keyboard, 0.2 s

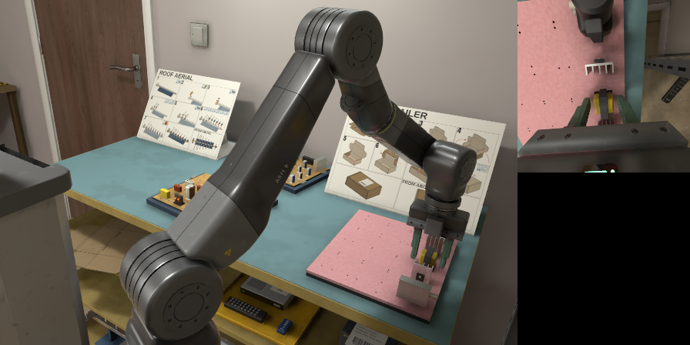R 390 527 759, 0 100 0, 84 0 -54, 49. Base. Camera 568, 1 41 91, 100 -3 0

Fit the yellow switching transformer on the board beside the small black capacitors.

> x7
